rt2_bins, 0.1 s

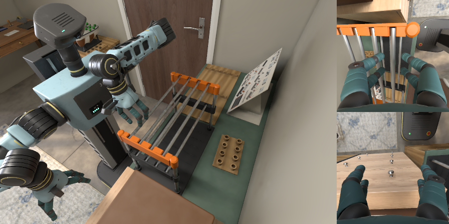R 302 -342 254, 0 0 -100, 0 100 0, 112, tips 19 -66 131, 19 66 131, -19 66 131, -19 -66 131. L 365 -26 355, 26 3 -97, -97 -4 -26, 34, tips 18 25 131, 19 -25 131, -19 -26 131, -19 25 131. Base. Camera 707 -274 835, -41 52 -75, 83 55 -7

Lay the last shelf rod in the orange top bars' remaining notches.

0 128 128 128 128 128 128 0 128 128 128 128 128 128 128 128 128 128 128 128 128 140 138 128 128 128 177 128 128 128 128 128 128 128 128 128 128 128 128 128 128 128
